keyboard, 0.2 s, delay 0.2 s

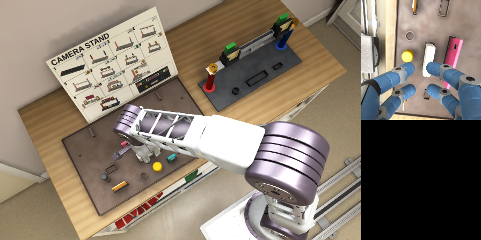R -112 919 232, 1 100 0, -66 0 76, 16, tips 18 -16 147, 18 16 146, -18 16 146, -18 -16 147. Camera 1097, 0 94 34, 100 0 0

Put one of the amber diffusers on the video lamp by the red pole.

> a32 f17 s35 e2
